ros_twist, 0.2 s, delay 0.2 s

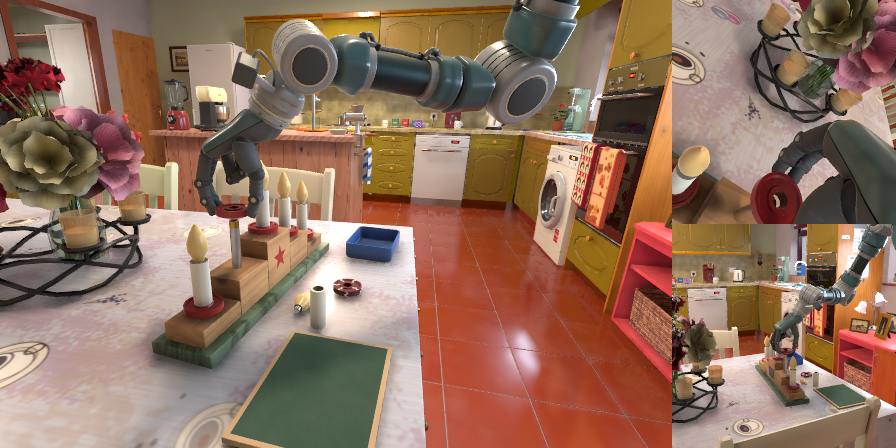R 519 -182 168, 0 0 -100, 98 -20 0, 43, tips 15 17 124, 24 74 125, 6 75 125, -10 43 56, -22 42 51. Base. Camera 314 284 297, 12 -95 -30, -99 -13 2

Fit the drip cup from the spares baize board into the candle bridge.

twist: {linear: {x: 0.004, y: -0.004, z: -0.025}, angular: {x: 0.00, y: 0.00, z: 0.00}}
gripper: {position: 0.028}
thumb: {thumb_x: 0.000, thumb_y: 0.000, thumb_z: 0.000}
index: {index_x: 0.000, index_y: 0.000, index_z: 0.000}
middle: {middle_x: 0.000, middle_y: 0.000, middle_z: 0.000}
ring: {ring_x: 0.000, ring_y: 0.000, ring_z: 0.000}
little: {little_x: 0.000, little_y: 0.000, little_z: 0.000}
cmd_vel: {linear: {x: 0.000, y: 0.000}, angular: {z: 0.00}}
